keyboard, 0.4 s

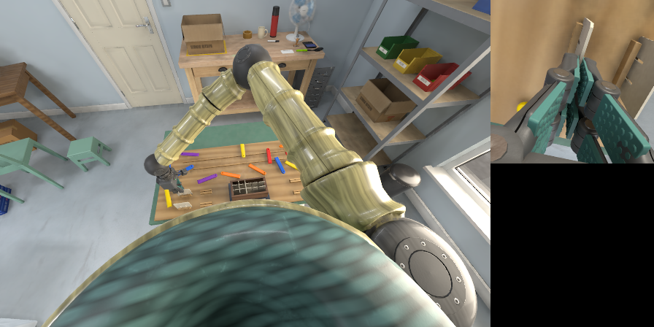R -338 758 343, 0 100 0, 14 0 -99, 2. Base. Head -15 57. Camera 848, 0 83 55, 100 0 0

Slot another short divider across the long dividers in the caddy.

> d3 r25 e1 x2
